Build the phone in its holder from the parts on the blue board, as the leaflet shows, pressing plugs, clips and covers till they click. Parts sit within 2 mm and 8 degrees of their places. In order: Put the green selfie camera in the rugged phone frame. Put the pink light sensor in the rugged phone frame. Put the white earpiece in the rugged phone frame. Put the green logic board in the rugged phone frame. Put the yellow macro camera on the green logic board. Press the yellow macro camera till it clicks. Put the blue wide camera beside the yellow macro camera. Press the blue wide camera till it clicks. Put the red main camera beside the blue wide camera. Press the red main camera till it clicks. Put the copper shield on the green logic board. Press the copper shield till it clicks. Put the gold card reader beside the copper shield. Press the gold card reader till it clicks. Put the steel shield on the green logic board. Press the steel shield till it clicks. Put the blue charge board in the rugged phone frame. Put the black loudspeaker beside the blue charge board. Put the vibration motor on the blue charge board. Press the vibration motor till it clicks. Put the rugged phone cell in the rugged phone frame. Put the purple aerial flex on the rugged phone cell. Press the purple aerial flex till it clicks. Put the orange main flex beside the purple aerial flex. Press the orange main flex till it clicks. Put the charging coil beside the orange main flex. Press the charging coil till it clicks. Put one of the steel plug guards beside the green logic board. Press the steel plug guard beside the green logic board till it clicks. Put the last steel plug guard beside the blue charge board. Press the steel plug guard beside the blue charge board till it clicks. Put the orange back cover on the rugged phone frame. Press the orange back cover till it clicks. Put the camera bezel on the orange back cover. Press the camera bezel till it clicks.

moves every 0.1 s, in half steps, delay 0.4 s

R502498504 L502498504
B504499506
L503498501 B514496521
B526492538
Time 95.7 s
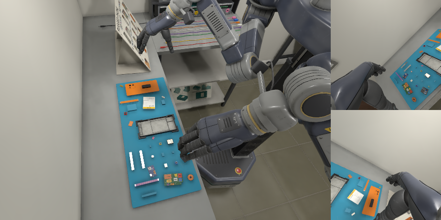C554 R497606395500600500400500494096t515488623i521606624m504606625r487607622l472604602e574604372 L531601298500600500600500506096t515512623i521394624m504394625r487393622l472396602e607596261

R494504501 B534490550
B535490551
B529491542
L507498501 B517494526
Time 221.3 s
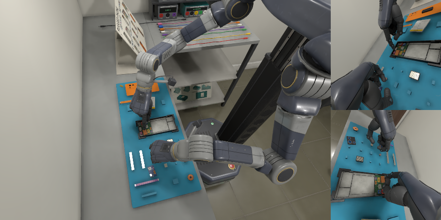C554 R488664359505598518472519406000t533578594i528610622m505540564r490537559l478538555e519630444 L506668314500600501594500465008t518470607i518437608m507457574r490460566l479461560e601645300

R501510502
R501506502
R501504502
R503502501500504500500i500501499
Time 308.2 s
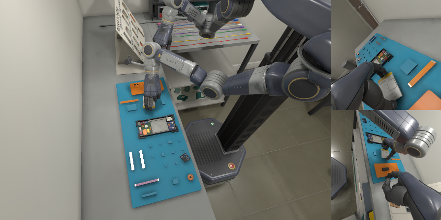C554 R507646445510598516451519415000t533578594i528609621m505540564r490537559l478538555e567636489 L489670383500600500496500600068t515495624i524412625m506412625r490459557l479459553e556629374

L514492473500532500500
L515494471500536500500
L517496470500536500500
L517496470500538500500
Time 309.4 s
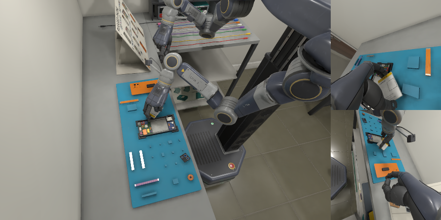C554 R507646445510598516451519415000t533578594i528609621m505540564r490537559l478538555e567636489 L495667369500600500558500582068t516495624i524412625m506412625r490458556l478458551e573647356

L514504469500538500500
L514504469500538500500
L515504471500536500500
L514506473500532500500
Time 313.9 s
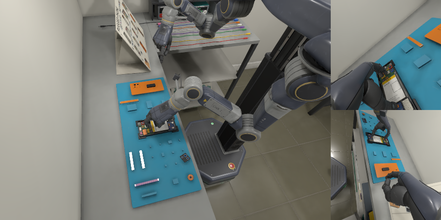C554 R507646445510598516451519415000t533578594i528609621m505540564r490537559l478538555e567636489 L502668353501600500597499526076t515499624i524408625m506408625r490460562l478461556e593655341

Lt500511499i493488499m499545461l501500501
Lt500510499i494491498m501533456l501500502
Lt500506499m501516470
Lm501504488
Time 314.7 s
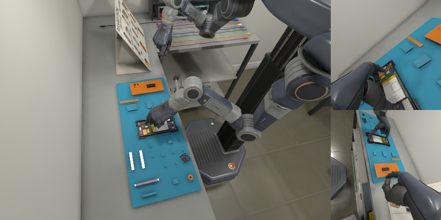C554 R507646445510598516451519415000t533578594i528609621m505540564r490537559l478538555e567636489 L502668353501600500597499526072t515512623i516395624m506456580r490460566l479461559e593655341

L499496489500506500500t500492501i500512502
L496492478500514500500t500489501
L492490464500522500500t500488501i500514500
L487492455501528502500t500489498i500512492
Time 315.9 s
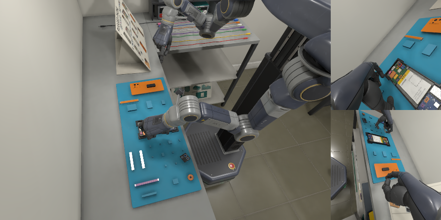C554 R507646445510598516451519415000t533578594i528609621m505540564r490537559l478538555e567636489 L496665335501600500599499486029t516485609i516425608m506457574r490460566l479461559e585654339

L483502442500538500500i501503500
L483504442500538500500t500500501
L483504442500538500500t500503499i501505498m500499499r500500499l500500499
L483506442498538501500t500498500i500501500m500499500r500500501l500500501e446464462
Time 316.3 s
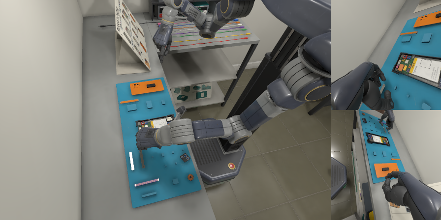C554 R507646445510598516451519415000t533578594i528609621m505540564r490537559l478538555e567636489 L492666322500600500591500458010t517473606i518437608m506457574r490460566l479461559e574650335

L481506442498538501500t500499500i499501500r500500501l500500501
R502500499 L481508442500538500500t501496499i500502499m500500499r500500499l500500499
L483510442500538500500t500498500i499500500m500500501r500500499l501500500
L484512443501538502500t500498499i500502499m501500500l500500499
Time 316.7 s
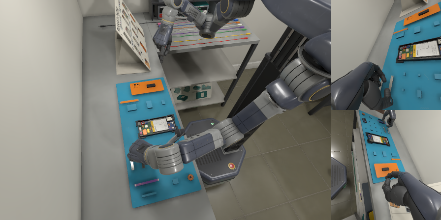C554 R507646445510598516451519415000t533578594i528609621m505540564r490537559l478538555e567636489 L488667310501600501575500434008t517472606i519440607m506457573r490460566l479461559e562644326

L484512448499536503500t500499501i500498501m500500501r500500501l500500501
L486512453498530501500
L490512465500524500500
L495510476500518500500
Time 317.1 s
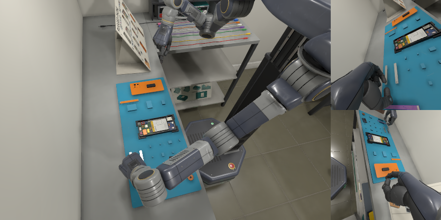C554 R507647445510598516451519415000t533578594i528609621m505540564r490537559l478538555e567636489 L483669297501600500553500415004t518468606i518441607m506457573r490460565l479461559e552633314

L498506487
hold
hold
hold
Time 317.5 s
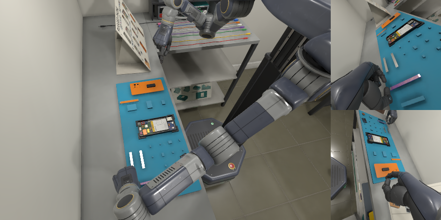C554 R507647445510598516451519415000t533578594i528609621m505540564r490537559l478538555e567636489 L480672288500600501534500406004t518467607i518439608m506456574r490460566l478461560e546620305

hold
L503498501
L506502504
L512506507
L512510507
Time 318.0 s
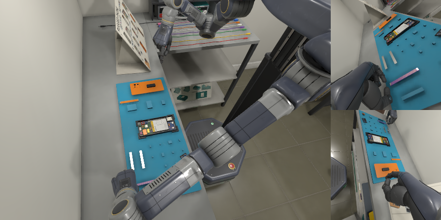C554 R507646445510598516451519415000t533578594i528609621m505540564r490537559l478538555e567636489 L480672287500600500532500405004t518467607i518439608m506456574r490460566l478461560e546619304

L506512504
L503510501
L502508499
hold
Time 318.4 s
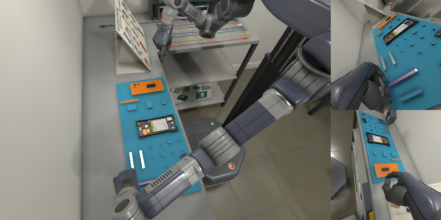C554 R507647445510598516451519415000t533578594i528609621m505540564r490537559l478538555e567636489 L481673288500600500532500405004t518467607i518439608m506456574r490460566l478461560e547621305

L503500501
hold
hold
hold
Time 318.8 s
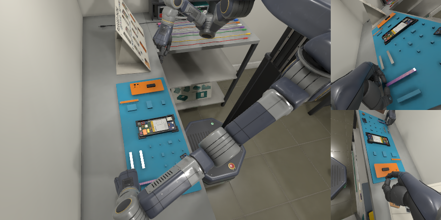C554 R507647445510598516451519415000t533578594i528609621m505540564r490537559l478538555e567636489 L481676288500600500532500405004t518467607i518439608m506456574r490460566l478461560e547622305

hold
hold
L503498501
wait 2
Lt500496500i500504500
Lt500495500i500505500
Li500505500
Li501505500
Li501505500
Lt500503499i500501499
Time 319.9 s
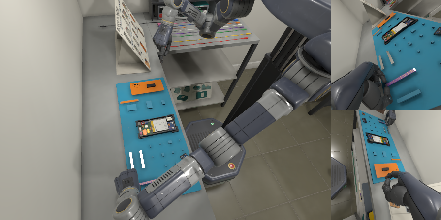C554 R507646445510598516451519415000t533578594i528609621m505540564r490537559l478538555e567636489 L481676288500600500532500405002t518465607i518441608m506456574r490460566l478461560e547622305

Lt500500498i500502498m500500499r500500498l501500498
Li500501498m500500497r500500497
Lt500498499i500503499l501500497
Lm500500497r500500497
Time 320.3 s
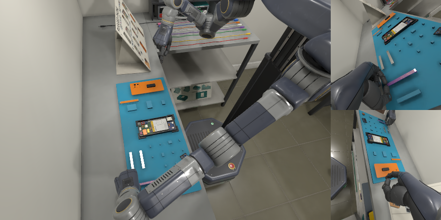C554 R507646445510598516451519415000t533578594i528609621m505540564r490537559l478538555e567636489 L481676288500600500532500405000t518463607i519445609m506457574r490460566l478461560e547622305

L503496501m500500497l500499498
L503492501r500499498
L503488501l500499499
L503480501
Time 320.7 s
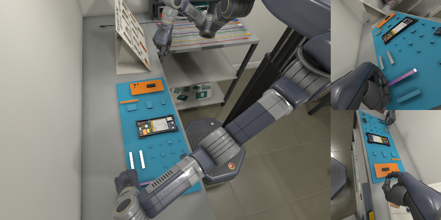C554 R507646445510598516451519415000t533578594i528609621m505540564r490537559l478538555e567636489 L481676288500600500532500405000t518464606i519446608m506456571r490460564l479461557e547622305

L504474503
L506478517
L509486533498500501500
L514490556
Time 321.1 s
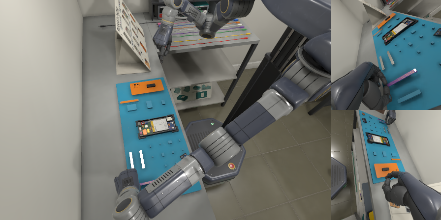C554 R507646445510598516451519415000t533578594i528609621m505540564r490537559l478538555e567636489 L481674288500600500532500405000t518465606i519446608m506456569r490459562l479460556e547622305

L517492572497502499500
L519494586496502497500
L521494594496500497500
L522498596497500499500
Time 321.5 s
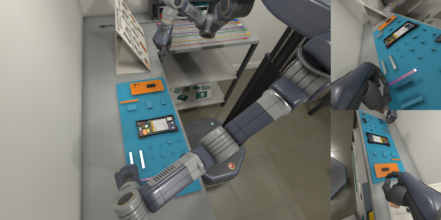C554 R507646445510598516451519415000t533578594i528609621m505540564r490537559l478538555e567636489 L482670293500600499532499405000t518465606i519446608m506456569r490459562l479460555e549629311

L522500596496500500500
L522502596
L521504594497500499500
L520508588497500499500
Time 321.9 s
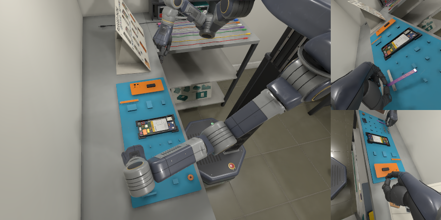C554 R507647445510598516451519415000t533578594i528609621m505540564r490537559l478538555e567636489 L486669312501600496532496405000t518465606i519446608m506456569r490459562l479460555e555638323

L518508578497502499500
L513508560
L511508541499500498500
L508506521
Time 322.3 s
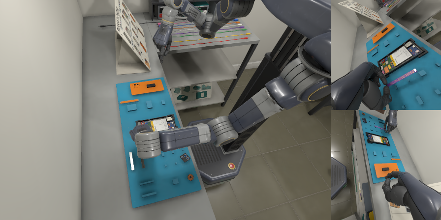C554 R507647445510598516451519415000t533578594i528609621m505540564r490537559l478538555e567636489 L490670333501600493532493405000t518465606i519446608m506456569r490459562l479460555e562645332

hold
L502500499501500502500
hold
hold
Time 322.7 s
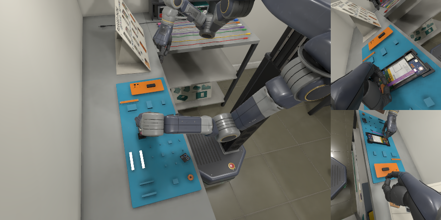C554 R507647445510598516451519415000t533578594i528609621m505540564r490537559l478538555e567636489 L493672345503600491531491405000t518465606i519446608m506456569r490459562l479460555e565647336

L502502499501500502500
L502508499502498504500
L502510499
L502510499500498504500
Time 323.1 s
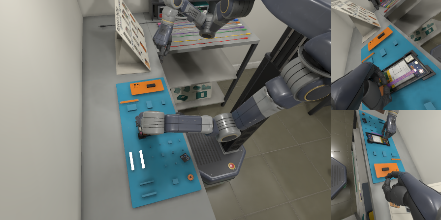C554 R507647445510598516451519415000t533578594i528609621m505540564r490537559l478538555e567636489 L493672345502600492531491405000t518465606i519446608m506456569r490459562l479460555e566647336

L500510500500496504500
L502510499
L502508499501498502500
L502506499502498504500
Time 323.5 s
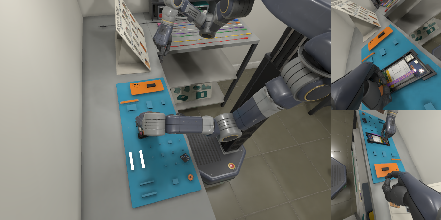C554 R507647445510598516451519415000t533578594i528609621m505540564r490537559l478538555e567636489 L493674345500600492532493406000t518465606i519446608m506456569r490459562l479460555e568648336

L502504499
hold
hold
L502498499
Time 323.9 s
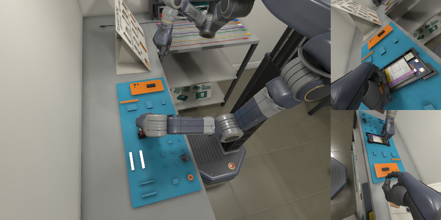C554 R507647445510598516451519415000t533578594i528609621m505540564r490537559l478538555e567636489 L493676345498600493534494406000t518465606i519446608m506456569r490459562l479460555e569649336

hold
L501498497
L501498497503498501500
hold
L502500499501498502500
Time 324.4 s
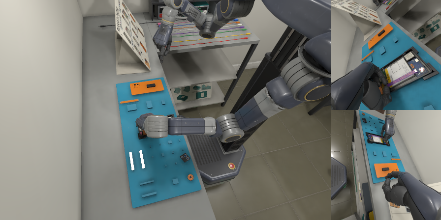C554 R507647445510598516451519415000t533578594i528609621m505540564r490537559l478538555e567636489 L493676345498600493535494406000t518465606i519446608m506456569r490459562l479460555e570649336

hold
hold
hold
hold
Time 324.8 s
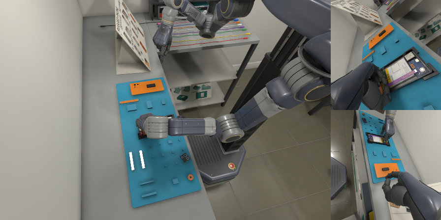C554 R507647445510598516451519415000t533578594i528609621m505540564r490537559l478538555e567636489 L493676345497600494536495407000t518465606i519446608m506456569r490459562l479460555e570649336

hold
L503502496
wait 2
Lt500499500r500500499
Li500501500
Lt500501500i500499500r500500501
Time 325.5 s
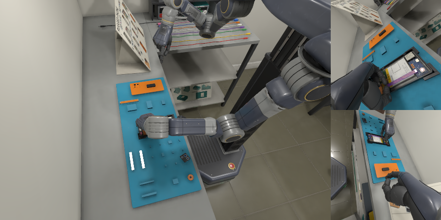C554 R507647445510598516451519415000t533578594i528609621m505540564r490537559l478538555e567636489 L493676345497600494536495407000t518465606i519446608m506456569r490459562l479460555e570649336

Lt500503500i500498500r500500501
Lt500504500i500496499
Lt500505501i499496500
L502500499
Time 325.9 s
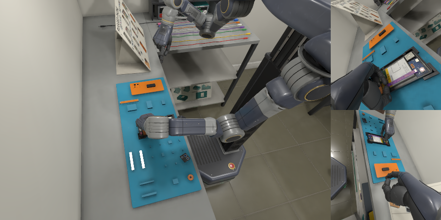C554 R507647445510598516451519415000t533578594i528609621m505540564r490537559l478538555e567636489 L493676345497600494536495407000t518465606i519446608m506456569r490459561l479460555e570649336

Lt500504502
R503498496 Lt500504502
R502502481e490496503 L503496496
R501506462500498500500 L503490496t500504502
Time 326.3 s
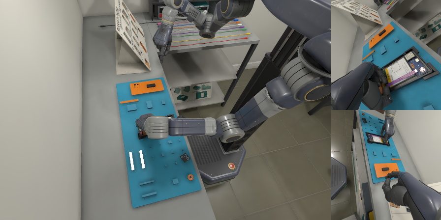C554 R507647445510598516451519415000t533578594i528609621m505540564r490537559l478538555e567636489 L492676345497600494536495407003t518467605i518442608m506456569r490459562l479460555e570649336

R500510440500494500500 L501482497
R498512423500492500500 L503478496t500499500i500498500m500500501l500500501
R499516411501492502500 L512482479502502499500t500496500m500500502r500500502l500500502
R500518402501492502500 L521488456504502498500t500496499m500501503
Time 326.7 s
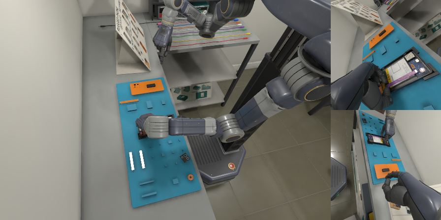C554 R507647442510598516451519415000t533578594i528609621m505540564r490537559l478538555e565636489 L493675345497600494536495407006t518470607i518441608m506456569r490459562l479460555e570649336

R500518398500492500500 L530490432504502498500m500501503r500500502l500500502
R499518396500490500500 L538488417505504497500m500500502r500500502e497496484
R499518396498490501500 L541486411505506497500m500500502
R498518399498492501500e435494458 L541486414505504497500m500499502r500500502l500501501
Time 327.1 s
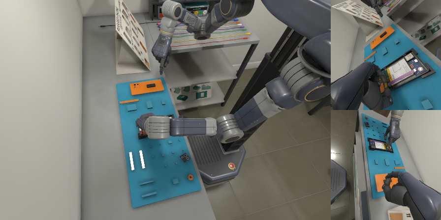C554 R507650426509598517456520413000t533578594i528609621m505540564r490537559l478538555e558637486 L494672342497600494535496407006t518469607i518440608m506457570r490459563l479460557e569649335

R499518401498492501500e435490453 L534490428505504497500
R499518401499490503500 L525492446e501494462
R496518400499490503500 L513494472l501501501e507496468
R496518400498492501500 L507498492499500498500
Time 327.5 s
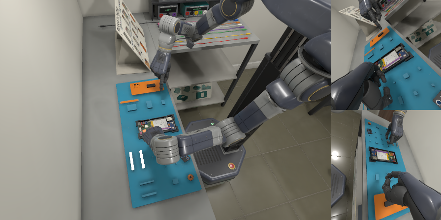C554 R506655403509598518462520410000t533578594i528609621m505540564r490537559l478538555e544637477 L502669324498600498532499405004t518467606i518439608m506457573r490459565l478460558e569648332

R498518408498492501500 L503500501
R497514419498492501500
R497510439498494501500
R499508456
